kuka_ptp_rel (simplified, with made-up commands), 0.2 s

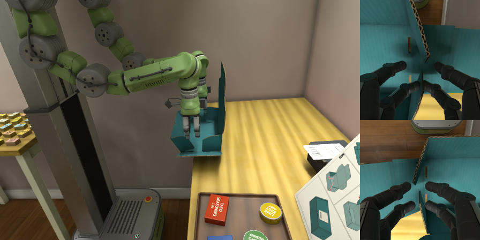R joints -8 -8 47 60 138 123 54, 492 -139 97, 0 0 -100, -2 100 0, 22, tips 18 -21 145, 18 16 144, -18 16 144, -18 -16 144. L joints -7 10 13 73 141 116 59, 514 145 47, 1 0 -100, -1 100 0, 44, tips 18 30 146, 18 -30 146, -18 -6 144, -18 9 145. Torso joints 807. Base. Camera 574 -867 521, -15 88 -44, 99 12 -10

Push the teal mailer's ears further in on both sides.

R: PTP_REL {A1 0.21, A2 1.16, A3 -3.37, A4 -0.56, A5 2.44, A6 -4.25, A7 2.22}
R: GRIP(35.1)
R: SET_thumb({thumb_x 0.0, thumb_y -3.4, thumb_z 1.9})
R: SET_index({index_x 0.0, index_y 7.4, index_z 2.6})
R: SET_middle({middle_x 0.0, middle_y 7.0, middle_z 1.9})
R: SET_ring({ring_x 0.0, ring_y -7.2, ring_z 1.9})
L: PTP_REL {A1 -0.04, A2 -0.04, A3 0.02, A4 0.05, A5 -0.04, A6 0.04, A7 0.02}
L: GRIP(44.0)
